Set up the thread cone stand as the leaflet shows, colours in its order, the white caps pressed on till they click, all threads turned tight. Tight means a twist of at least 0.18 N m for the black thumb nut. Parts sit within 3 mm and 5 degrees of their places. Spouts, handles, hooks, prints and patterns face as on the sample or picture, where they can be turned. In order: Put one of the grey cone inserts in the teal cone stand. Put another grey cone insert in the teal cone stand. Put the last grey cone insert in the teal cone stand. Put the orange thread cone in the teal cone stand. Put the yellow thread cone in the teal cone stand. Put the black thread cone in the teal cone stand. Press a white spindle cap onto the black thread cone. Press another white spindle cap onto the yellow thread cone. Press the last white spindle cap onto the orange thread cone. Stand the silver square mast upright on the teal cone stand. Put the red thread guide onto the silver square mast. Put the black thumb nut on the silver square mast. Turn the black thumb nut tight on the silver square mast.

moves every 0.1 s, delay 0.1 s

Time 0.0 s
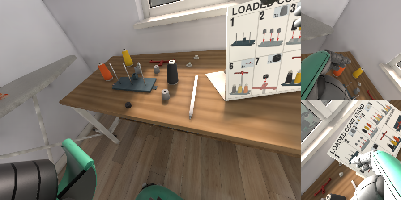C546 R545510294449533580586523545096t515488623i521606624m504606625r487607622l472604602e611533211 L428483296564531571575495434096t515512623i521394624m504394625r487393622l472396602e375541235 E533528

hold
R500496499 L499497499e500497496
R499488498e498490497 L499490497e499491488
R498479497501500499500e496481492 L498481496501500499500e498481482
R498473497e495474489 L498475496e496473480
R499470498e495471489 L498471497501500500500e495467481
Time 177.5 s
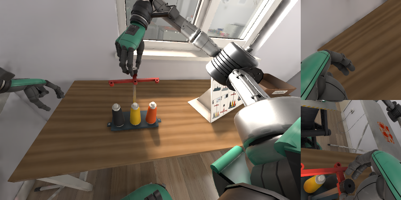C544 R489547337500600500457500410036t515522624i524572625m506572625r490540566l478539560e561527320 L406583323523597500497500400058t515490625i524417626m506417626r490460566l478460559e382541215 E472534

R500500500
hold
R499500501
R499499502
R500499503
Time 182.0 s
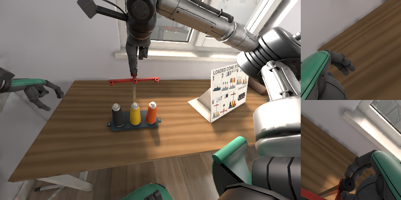C544 R488547338500600500477500597027t515526624i524567625m506568625r490542556l478542551e577518314 L406583323523597500497500400058t515490625i524417626m506417626r490460566l478460559e381541215 E472534

R501500500500442500500i500504500m500504500l500499503
R501499500500442501500r500499507l501498506
R501500500500442501500l500500504
R500500500500441500500l500500502
R500500499500441500500r500500502l500500502
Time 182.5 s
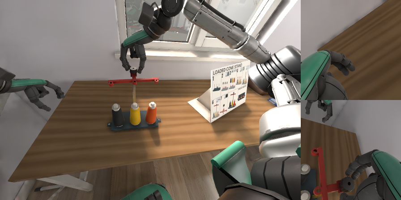C544 R488547338501600500403501523035t515522624i524572625m506572625r490541563l478540557e586526311 L406583323523597500497500400058t515490625i524417626m506417626r490460566l478460559e381541215 E472534

R500500499500441500500r500500502e470505515
R500500499500442500500r500500502
R500500499500442500500l501500501
R500501499500441499500e448497514
R500500499500453499500
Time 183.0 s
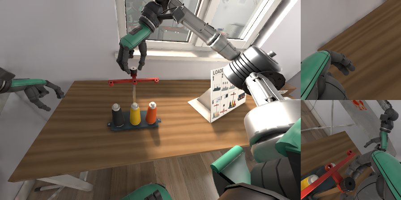C544 R488547338499600500430500428035t515522624i524572625m506572625r490541565l478540559e566527319 L406583323523597500497500400058t515490625i524417626m506417626r490460566l478460559e381541215 E472534

R499499499500476499500l500499501
hold
R502500500
R501500500500500500500
hold
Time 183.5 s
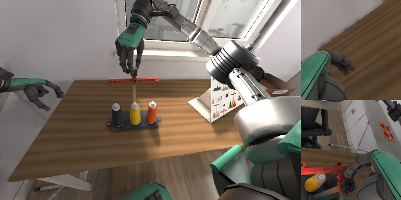C544 R488546337500600500456500410035t515522624i524572625m506572625r490541566l478539560e560526319 L406583323523597500497500400058t515490625i524417626m506417626r490460566l478460559e381540215 E472534

hold
hold
R501500500501502500500t500502500i500498500m500497500
R501500500501505500500t500504500i500495500m500495500
R501500500500514500500m500495500
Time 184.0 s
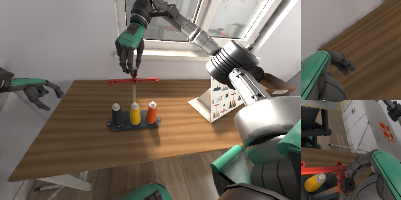C544 R488547338500600500455500411033t515523624i524571625m506571626r490541566l478539560e561526319 L406583323523597500497500400058t515490625i524417626m506417626r490460566l478460559e381540215 E472534

R500499500499526500500t500504500i500495500m500495500
R500499500500540500500t500503500i500496500m500496500e537501491
R501499500500551501500t500503500
R501498500500557501500t502514496i499494498m500493497r500500499l501501499
R501499500500558501500t504528490i498487496m500486494r500500497l501500497e542497482
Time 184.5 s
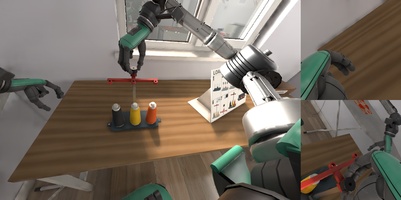C544 R488547338501600500411501455024t514526624i524565626m506566626r490541566l478539560e578528315 L406583323523597500497500400058t515490625i524417626m506417626r490460566l478460559e381541215 E472534

R499499500500558501500t505532487i498485494m499484492
R499498500500558501500t504527490i498487496m499486494r500500497l501500497
R499498500500558501500t503525491i498486496r500500497l501501497
R500498500500559501500t503523492i498487496m500487495e500485498
R499498500500559501500t502520494i498489497m501489496r500500497l500500498
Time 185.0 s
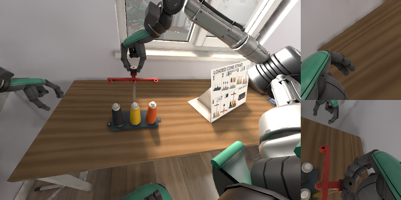C544 R488547338501600500410501544020t515529624i524564625m505565625r490541562l479539556e588524309 L406583323523597500497500400058t515490625i524417626m506417626r490460566l478460559e381540215 E472534

R499498500500559501500t502516496i498492498m501491497l500500498
R499499500500559500500t501512497i499493498m500493497r500501497l500500498
R499499500500555500500t501510498i499495499m500494498l500501498e457480512
R499499500500536500500t501507498i499496499m500495498r500501498
R500499500500515499500m500496499r500501498l500501499
